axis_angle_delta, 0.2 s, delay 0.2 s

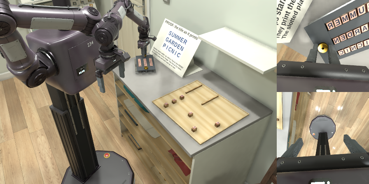R 306 -30 426, 0 0 -100, 0 -100 0, 110. L -98 752 54, 0 0 -100, 14 -99 0, 26. Base. Camera 887 -610 1004, -48 62 -62, 81 59 -4

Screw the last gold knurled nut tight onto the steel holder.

right position: 0.0 0.0 0.0; rotation: 0.50 -0.86 0.03 0.1
left position: -0.1 0.1 -0.1; rotation: 0.00 0.01 -1.00 31.3; gripper: 1.5
